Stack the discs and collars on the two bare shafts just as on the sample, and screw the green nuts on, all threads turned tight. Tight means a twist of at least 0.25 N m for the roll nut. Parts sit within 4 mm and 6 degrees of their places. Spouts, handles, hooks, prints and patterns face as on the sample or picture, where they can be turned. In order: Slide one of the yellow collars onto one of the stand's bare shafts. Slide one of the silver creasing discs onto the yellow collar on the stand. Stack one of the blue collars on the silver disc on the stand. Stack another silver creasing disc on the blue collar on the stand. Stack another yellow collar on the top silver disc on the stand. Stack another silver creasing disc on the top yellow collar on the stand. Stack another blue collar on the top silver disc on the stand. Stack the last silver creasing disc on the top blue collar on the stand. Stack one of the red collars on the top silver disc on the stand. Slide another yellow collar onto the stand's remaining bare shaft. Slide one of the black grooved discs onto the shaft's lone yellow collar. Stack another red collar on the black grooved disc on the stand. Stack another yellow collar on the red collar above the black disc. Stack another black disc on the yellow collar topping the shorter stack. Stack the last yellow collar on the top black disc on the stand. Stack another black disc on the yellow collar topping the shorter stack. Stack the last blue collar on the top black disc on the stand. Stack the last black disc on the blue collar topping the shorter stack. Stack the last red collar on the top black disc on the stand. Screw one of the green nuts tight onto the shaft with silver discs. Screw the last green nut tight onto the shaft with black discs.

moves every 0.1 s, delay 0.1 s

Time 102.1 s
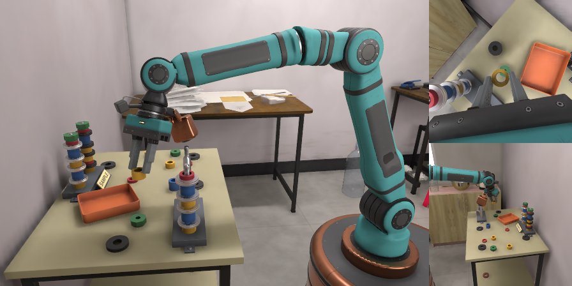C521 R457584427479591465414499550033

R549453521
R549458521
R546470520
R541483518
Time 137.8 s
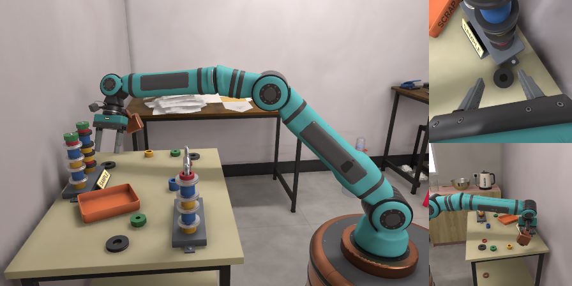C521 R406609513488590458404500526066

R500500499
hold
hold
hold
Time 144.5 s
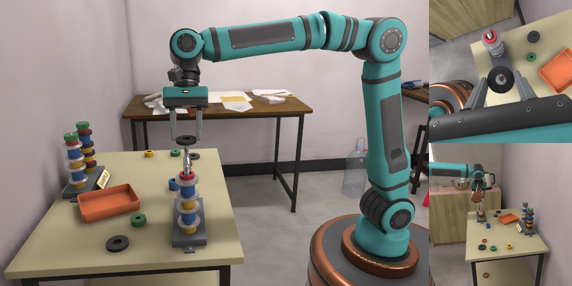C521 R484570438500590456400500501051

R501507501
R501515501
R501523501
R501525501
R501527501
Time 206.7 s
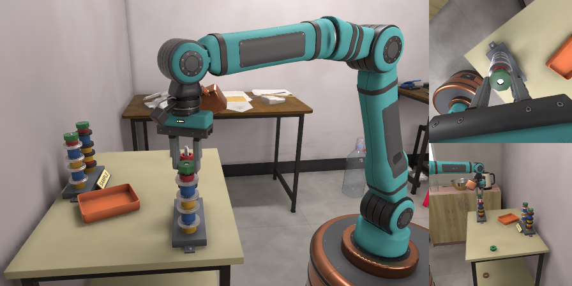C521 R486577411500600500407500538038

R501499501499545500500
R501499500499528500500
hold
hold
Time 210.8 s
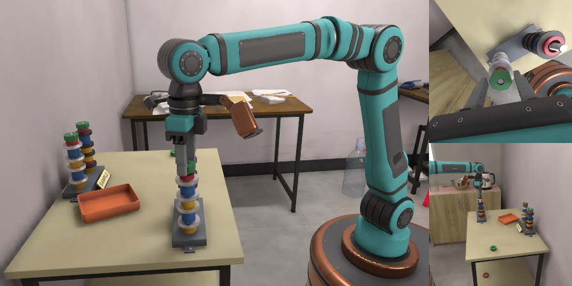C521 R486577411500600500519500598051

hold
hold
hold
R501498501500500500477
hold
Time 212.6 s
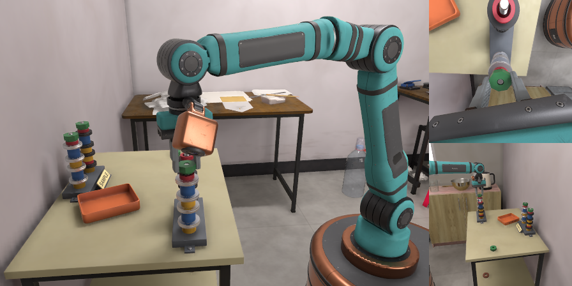C521 R486577411500600500597500524038

R501498501500573500500
R501498501500573500500
R501498500500573500500
R501498500500573500500
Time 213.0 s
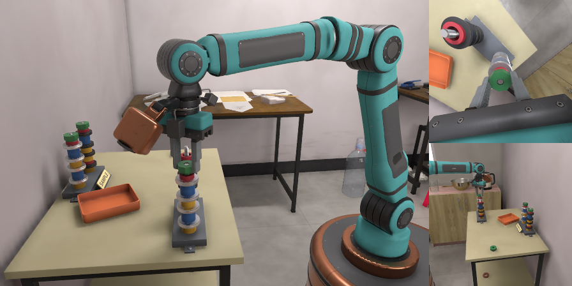C521 R486577411500600500583500445038

R501498500500573500500
R501498501500573500500
R501498501500573500500
R501498501500573500500
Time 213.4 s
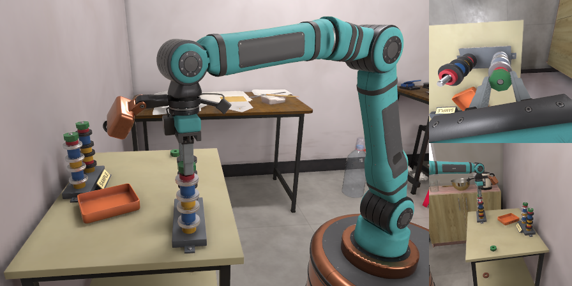C521 R486577411500600500515500401038

R501498501500573500500
R501498501500572500500
R501498500500572500500
R501498500500573500500
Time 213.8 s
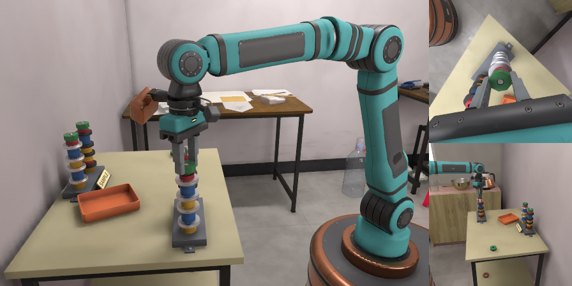C521 R486578411500600500438500422038

R501498500500573500500
R501498501500573500500
R501498501500573500500
R501498501500573500500
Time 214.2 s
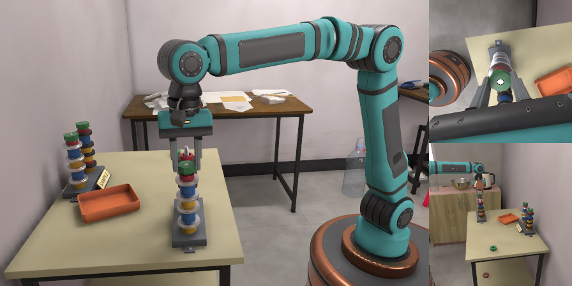C521 R486578411500600500400500493038

R501498501500571500500
R501498501500561500500
R501498500500548500500
R501498500500530500500
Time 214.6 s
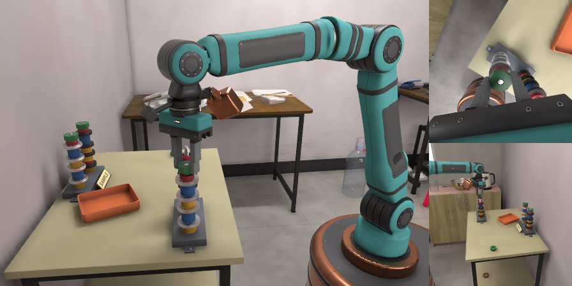C521 R486578411500600500423500564038

hold
hold
hold
hold
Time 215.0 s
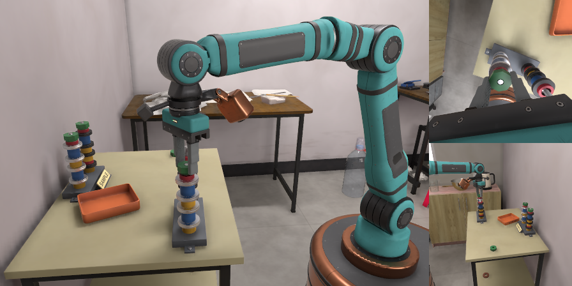C521 R486578411500600500437500578038

R501498501500500500500
hold
R501498501500500500513
hold
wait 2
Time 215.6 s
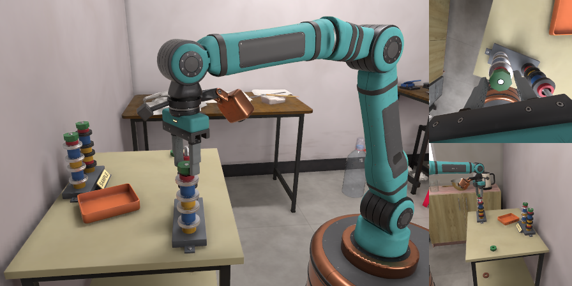C521 R486578411500600500437500578051

R501499501500490500500
R501499501500474500500
R501499501500456500500
R501498501500441500500
R501498501500433500500
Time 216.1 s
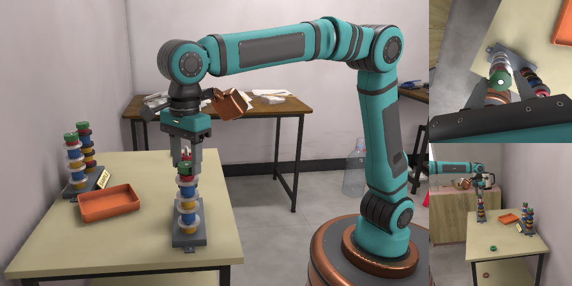C521 R486578411500600500421500562051

R501498501500429500500
R501499501500427501500
R501499501500427501500
R501498501500427501500
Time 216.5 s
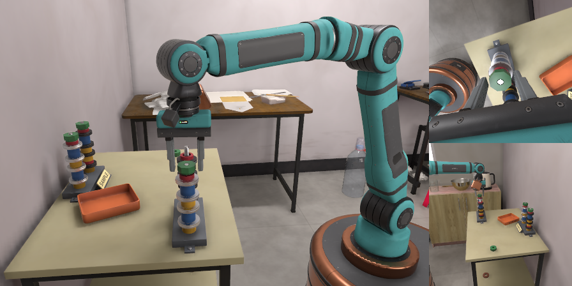C521 R486578411500600500401500488051

R501498501500427500500
R501498501500427500500
R501499501500427500500
R501498501499427500500
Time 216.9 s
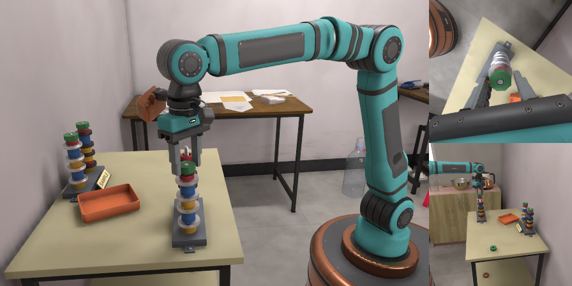C521 R486578411500600500442501419051

R501498501499427500500
R501498501499427500500
R501499501499428501500
R501499501499428501500
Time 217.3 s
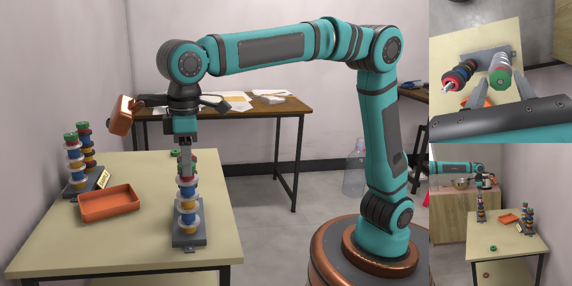C521 R486578411501600500521500402051

R501498501500427500500
R501498501500427500500
R501499501500427500500
R501499501500427500500
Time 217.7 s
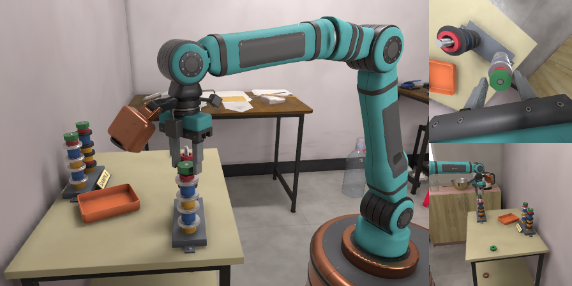C521 R486578411500600500586500449051

R501498501500427500500
R501498501500427499500
R501498501500428499500
R501499501500428499500
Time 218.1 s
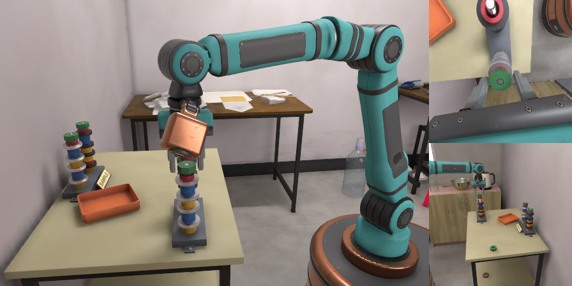C521 R486578411499600500596501530051

R501499501500427500500
R501499501500433500500
R501498501500444500500
R501498501500461500500
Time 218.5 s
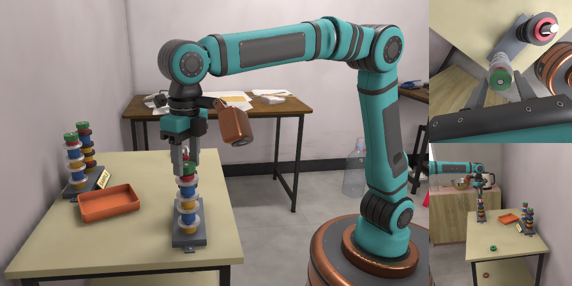C521 R486578411499600500544500590051

hold
R501499501500491500500
hold
hold
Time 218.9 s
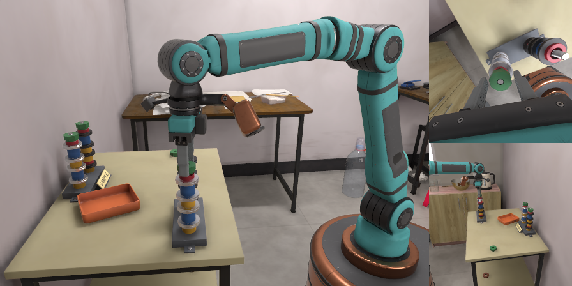C521 R486578411500600500511500599051

hold
R501498501500500500477
hold
hold
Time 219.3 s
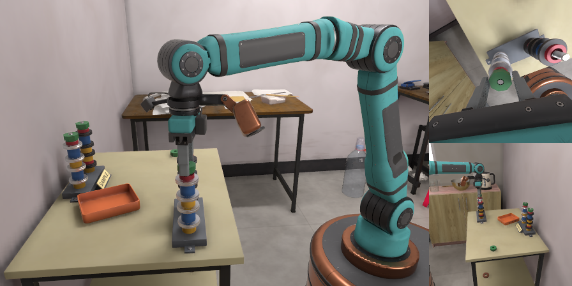C521 R486578411500600500510500599038

hold
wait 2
R501498501500518500500
R501498501500536500500
R501498501500554500500
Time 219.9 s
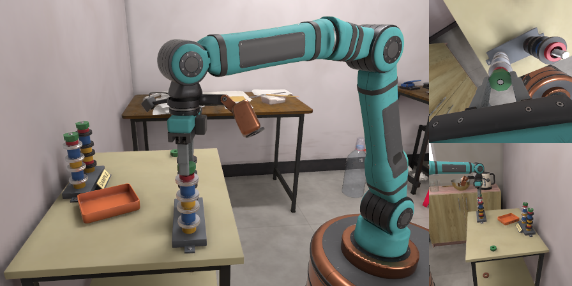C521 R486578411500600500519500598038

R501498501500564500500
R501498501500570500500
R501498501500572500500
R501498501500573500500
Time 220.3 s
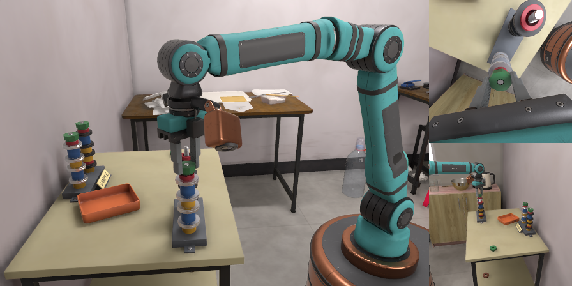C521 R486578411500600500579500561038

R501498501500573500500
R501498501500573500500
R501498501500573500500
R501498501500573500500
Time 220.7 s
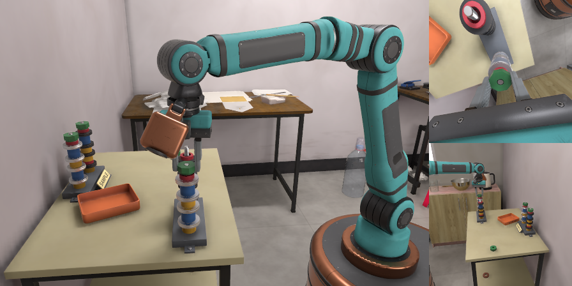C521 R486578411500600500599500483038

R501499501500573500500
R501499501500573500500
R501499501500573500500
R501498500500573500500
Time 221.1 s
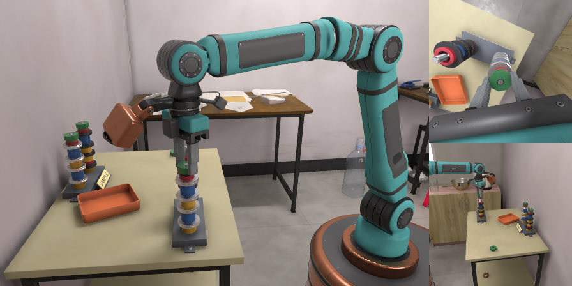C521 R486578411500600500554500416038

R501498500500573501500
R501498500500573501500
R501498501500573501500
R501498501500573501500
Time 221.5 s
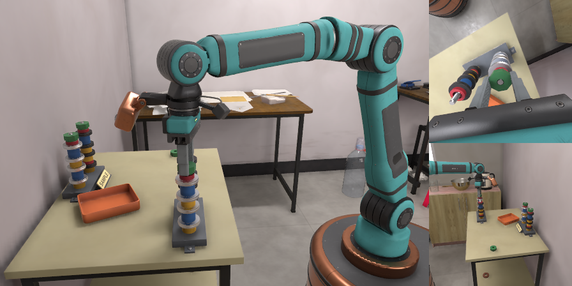C521 R486578411500600500474500403038

R501498501500573500500
R501498501500573500500
R501498501500573500500
R501498501500573500500
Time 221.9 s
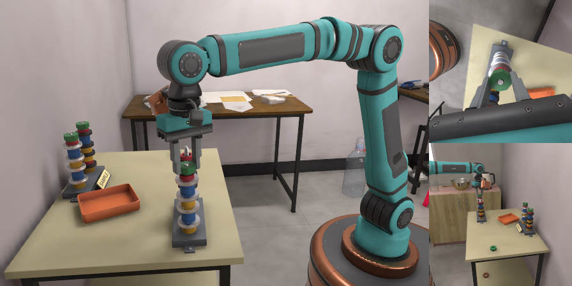C521 R486578411500600500411500454038

R501499500500573500500
R501499500500573500500
R501499500500571500500
R501498500500561500500
